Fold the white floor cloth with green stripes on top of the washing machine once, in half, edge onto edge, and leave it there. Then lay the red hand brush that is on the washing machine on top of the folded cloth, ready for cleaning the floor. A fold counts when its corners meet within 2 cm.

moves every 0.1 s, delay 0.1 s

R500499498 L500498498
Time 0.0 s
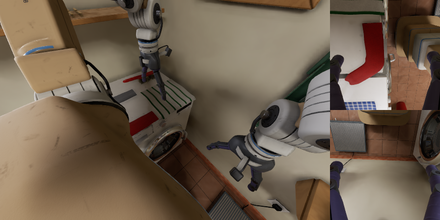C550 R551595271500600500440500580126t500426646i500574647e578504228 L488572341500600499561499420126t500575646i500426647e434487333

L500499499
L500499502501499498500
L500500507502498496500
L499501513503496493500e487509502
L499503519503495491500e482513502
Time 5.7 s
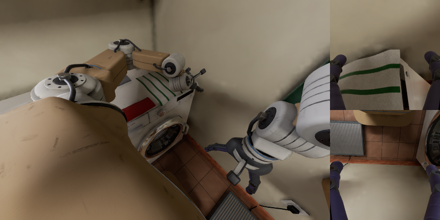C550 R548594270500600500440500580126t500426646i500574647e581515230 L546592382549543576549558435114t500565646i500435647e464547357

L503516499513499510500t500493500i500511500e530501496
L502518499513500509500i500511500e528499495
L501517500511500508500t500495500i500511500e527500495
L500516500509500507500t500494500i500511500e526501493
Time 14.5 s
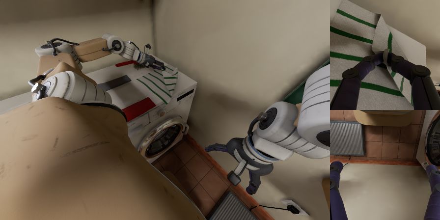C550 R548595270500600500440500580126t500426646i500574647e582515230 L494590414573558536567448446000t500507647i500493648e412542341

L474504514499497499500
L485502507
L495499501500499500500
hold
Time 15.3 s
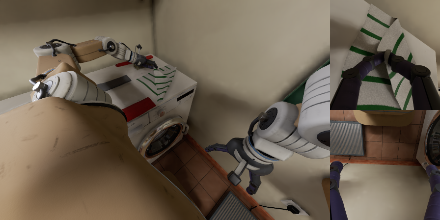C550 R548595269500600500440500580126t500426646i500574647e582515230 L485591420573557537567446450000t500507647i500493648e412542341

hold
L501497498
L500497498
hold
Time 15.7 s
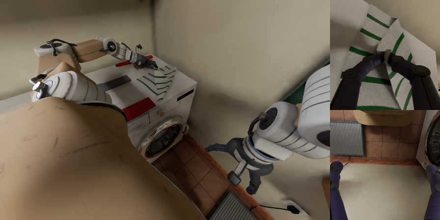C550 R548595269500600499440500580126t500426646i500574647e582515230 L486591420573557537567446450000t500507647i500493648e412542341

hold
L489500504501498501500
L479502510502497502500
L476503517502495503500
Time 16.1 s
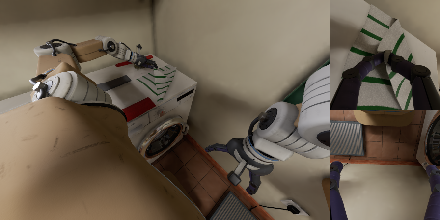C550 R548595269500600500440500580126t500426646i500574647e582515230 L483592422572557539569447451000t500507647i500493648e411542341

L480502523503494504500
L492500528503494504500
L507499529502494503500
L519498527502496501500
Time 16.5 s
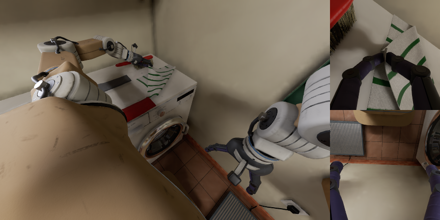C550 R549594270500600500440500580126t500426646i500574647e582515230 L477593431567559546574452454000t500507647i500493648e415540344

L524498523502497500500
L528497518503497498500
L530495513504497496500
L527495508504498496500
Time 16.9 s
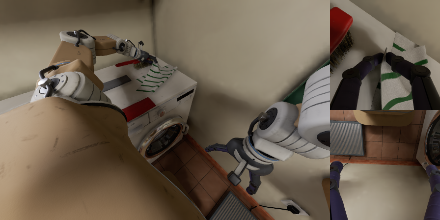C550 R548595269500600500440500580126t500426646i500574647e582515230 L486594442565557550576453456000t500507647i500493648e428537351

L523495504504498496500
L513495501
L504497498
L500497497501500499500
